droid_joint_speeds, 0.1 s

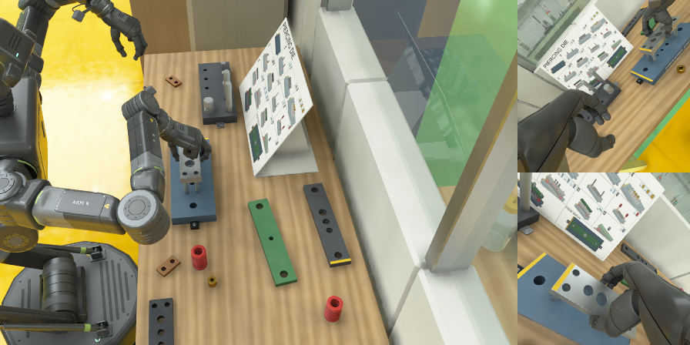R joints 104 32 -81 118 63 -100 88, 479 -81 108, 0 0 -100, 99 -13 0, 49, tips 15 15 124, 24 79 125, 6 79 125, -10 42 56, -22 42 51. L joints 135 78 -86 126 104 -84 27, 372 273 222, 0 0 -100, -90 43 0, 23, tips 15 -28 125, 24 -66 125, 7 -66 125, -10 -40 66, -21 -39 59. Torso joints 197. Base. Camera 384 -1108 1163, 19 65 -74, 97 -26 1

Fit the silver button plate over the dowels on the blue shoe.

[-0.05, 0.02, -0.01, 0.01, -0.04, 0.05, 0.01, 0.64, 0.000, 0.000, 0.000, 0.000, 0.000, 0.000, 0.000, 0.000, 0.000, 0.000, 0.000, 0.000, 0.000, 0.000, 0.000, 0.00, 0.00, 0.00, 0.00, 0.00, 0.00, 0.00, 0.75, 0.000, 0.000, 0.000, 0.000, 0.000, 0.000, 0.000, 0.000, 0.000, 0.000, 0.000, 0.000, 0.000, 0.000, 0.000, 0.000, 0.000, 0.000, 0.00]
